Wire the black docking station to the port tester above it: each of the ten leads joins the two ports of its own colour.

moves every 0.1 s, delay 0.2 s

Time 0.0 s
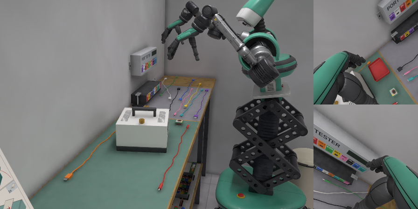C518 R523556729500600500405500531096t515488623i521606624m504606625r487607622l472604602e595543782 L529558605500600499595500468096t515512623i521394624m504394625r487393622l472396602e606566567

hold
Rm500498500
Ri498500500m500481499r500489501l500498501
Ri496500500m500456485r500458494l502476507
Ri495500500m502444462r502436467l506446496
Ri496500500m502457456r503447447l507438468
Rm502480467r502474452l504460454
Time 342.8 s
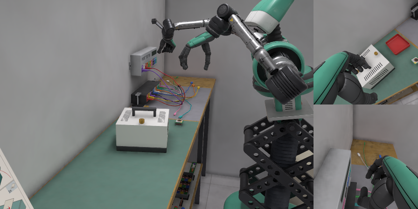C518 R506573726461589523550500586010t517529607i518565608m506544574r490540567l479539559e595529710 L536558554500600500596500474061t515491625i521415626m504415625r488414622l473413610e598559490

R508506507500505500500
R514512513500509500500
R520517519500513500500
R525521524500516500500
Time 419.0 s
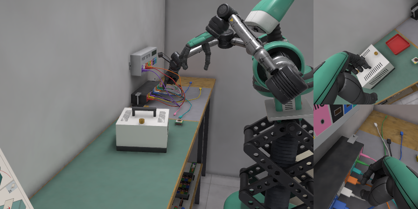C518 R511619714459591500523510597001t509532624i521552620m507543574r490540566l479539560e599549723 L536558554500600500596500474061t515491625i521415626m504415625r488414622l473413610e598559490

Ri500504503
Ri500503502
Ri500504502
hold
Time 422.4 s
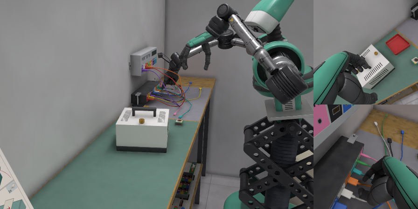C518 R510620714458591499524512596007t515530623i516562625m507543574r490540566l479539559e599550723 L536558554500600500596500474061t515491625i521415626m504415625r488414622l473413610e598559490

R500501501500500501500t500507499i501492498m500500499r500500499l500500499
Rt502517494i503482493m500500497r500500497l500500498
Rt500499500i500499500m499500500r499500500l499500500
R500500500t500496502i499507502r500500501l500500501
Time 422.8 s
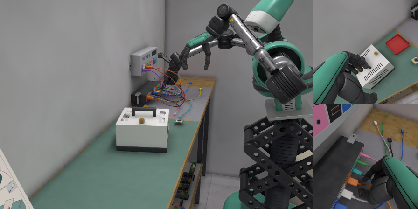C518 R510620715457591499524512596001t515534623i516557624m507543574r490540566l479539559e599550723 L536558554500600500596500474061t515491625i521415626m504415625r488414622l473413610e598559490

R499500501m500500502
hold
R500500500
hold
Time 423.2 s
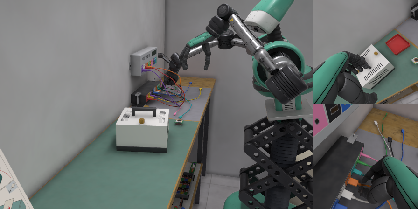C518 R510621715457590499524512596003t515533624i516559625m506543575r490540566l479539560e599550723 L536558554500600500596500474061t515491625i521415626m504415625r488414622l473413610e598559490

hold
R500502500502500499500
R499505501504500499500
R498508501506500498500
R498510501506501498500
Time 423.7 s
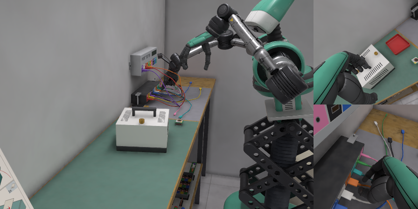C518 R510622715458591502524509597004t515533625i516560625m507543575r490540566l479539560e598551722 L536558554500600500596500474061t515491625i521415626m504415625r488414622l473413610e598559490

R498510500
R499508501
hold
R501501500
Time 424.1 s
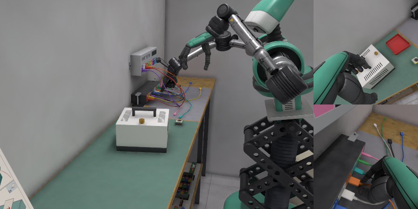C518 R509626716460591507525504597004t515533625i516560625m507543575r490540566l479539560e595552720 L536558554500600500596500474061t515491625i521415626m504415625r488414622l473413610e598559490

hold
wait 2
Rt500504500i500498501
Rt500507500i500496501
Ri501495500
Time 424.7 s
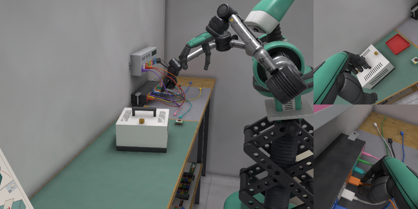C518 R509626716460591507525504597004t515533625i516560625m507543575r490540566l479539560e595553720 L536558554500600500596500474061t515491625i521415626m504415625r488414622l473413610e598559490

Rt500506500i501493500
Rt500504498i501494498
Rt502520492i504478491m500500497r500501498l500500498
Rt504533484i507466482r500500497
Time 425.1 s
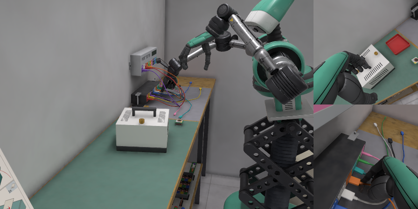C518 R509626716460591507525504597000t515539625i516556627m507543575r490540566l479539560e595553720 L536558554500600500596500474061t515491625i521415626m504415625r488414622l473413610e598559490

Rt504536483i507466481m500500497l501500497
R499499500m500500497r500500497
R498499500m500500497r500500497l501501497
R496499501m500500497
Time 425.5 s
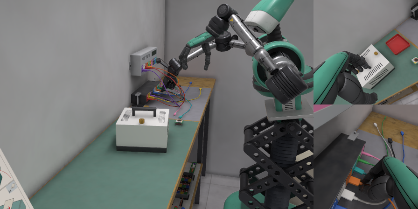C518 R509626716460591507525504597000t515540625i517552626m507543572r490540564l479539557e595553720 L536558554500600500596500474061t515491625i521415626m504415625r488414622l473413610e598559490

R495499501t505538480i508464478m500500497r500500497l500500498
R494499501t506541476i509460474m500500497r500500497l500500498
R492499501t507543473i510458471m500500497l500500498
R491498501m500500497r499501497l500500498
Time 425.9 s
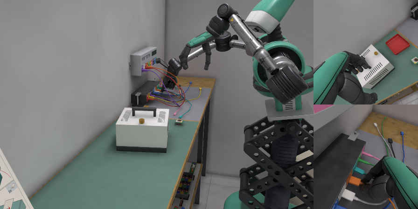C518 R509626716460592507525504597000t515541624i516553626m507544568r491540560l479540555e594553719 L537558554500600500596500474061t515491625i521415626m504415625r488414622l473413610e598559490

Rt507543474m500500497l500501498
Rm500501498
R493499502m500501498r500501499
Rm500501499r500501499l500501499
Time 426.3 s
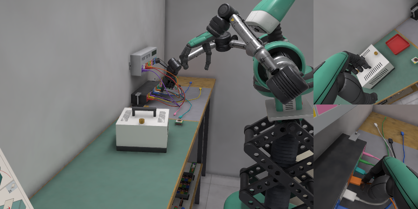C518 R508626716461592507525504597000t514543624i516554626m507544564r490541557l479540552e594553718 L537558554500600500596500474061t515491625i521415626m504415625r488414622l473413610e598559490

Rt508540475
R493499501500501501500
R493499501500503501500r500502499
R493499501500504501500
R493499501500504501500
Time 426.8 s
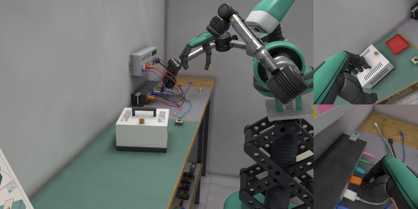C518 R508626716461592507527504596000t513544623i516555626m507545563r490542556l478542551e593553718 L537558554500600500596500474061t515491625i521415626m504415625r488414622l473413610e598559490

R493499501500503501500
hold
hold
R493499500
